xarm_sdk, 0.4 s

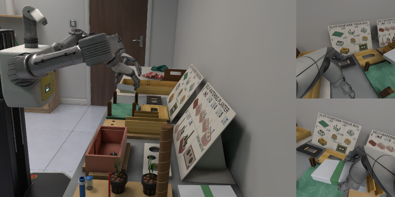R 531 4 191, 5 34 -94, 99 -13 0, 75, tips 11 3 133, 25 88 136, 7 101 136, -11 101 131. L 548 339 184, -4 -50 -87, -100 7 0, 104, tips 9 10 133, 25 -112 135, 7 -113 135, -11 -113 131. Base. Camera 536 -1301 539, 8 95 -30, 100 -7 5
right.set_servo_cartesian([531.3, 4.0, 191.5, 179.8, -19.9, 82.5])
right.set_gripper_position(614)
right.move_thumb(10.9, 3.5, 133.5)
right.move_index(24.7, 87.8, 135.9)
right.move_middle(6.8, 101.4, 135.8)
right.move_ring(-10.8, 101.4, 131.4)
left.set_servo_cartesian([548.0, 338.9, 184.0, 180.0, -30.0, -94.0])
left.set_gripper_position(850)
left.move_thumb(8.8, 10.0, 133.1)
left.move_index(24.9, -112.4, 134.9)
left.move_middle(6.5, -112.6, 135.3)
left.move_ring(-11.3, -113.2, 131.3)
base.move(0.0, 0.0, 0.0)

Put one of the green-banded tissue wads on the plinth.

right.set_servo_cartesian([517.3, 69.7, 162.0, 179.6, -20.2, 85.1])
right.set_gripper_position(490)
right.move_thumb(3.7, 19.7, 132.6)
right.move_index(24.7, 88.1, 136.0)
right.move_middle(6.9, 89.8, 135.4)
right.move_ring(-10.3, 96.8, 131.5)
left.set_servo_cartesian([547.9, 339.3, 184.0, 180.0, -30.0, -94.1])
left.move_thumb(8.8, 9.9, 133.1)
left.move_index(24.9, -112.5, 134.8)
left.move_ring(-11.3, -113.3, 131.3)
